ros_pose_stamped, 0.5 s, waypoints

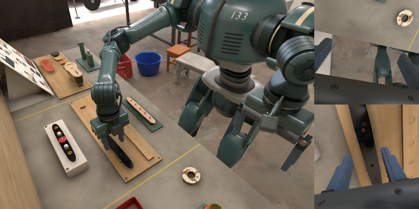R 516 -55 58, 1 -1 -100, -100 -2 -1, 48. L 329 314 253, 0 0 -100, 0 -100 0, 110. Base. Camera 692 412 617, -47 -61 -64, -79 61 0
right_pose: {position: {x: 0.5162, y: -0.0546, z: 0.0577}, orientation: {x: 0.715, y: -0.699, z: 0.007, w: 0.003}}
right_gripper: {position: 0.0475}
left_pose: {position: {x: 0.3293, y: 0.3143, z: 0.2526}, orientation: {x: 1.000, y: 0.000, z: 0.000, w: 0.000}}
left_gripper: {position: 0.1100}
base: {forward: 0.0000, left: 0.0000, turn_left: 0.000}

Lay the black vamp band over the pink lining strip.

right_pose: {position: {x: 0.5135, y: -0.0547, z: 0.0324}, orientation: {x: 0.718, y: -0.696, z: 0.006, w: 0.003}}
right_gripper: {position: 0.0375}
base: {forward: -0.0002, left: 0.0001, turn_left: 0.000}
